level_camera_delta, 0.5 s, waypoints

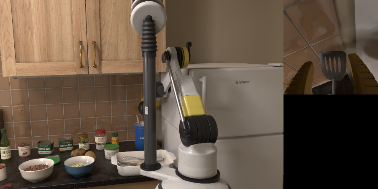R 49 353 1927, -11 54 84, 99 14 4, 86. Camera 625, 0 15 99, 100 2 0

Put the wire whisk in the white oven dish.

R498505503496520494499
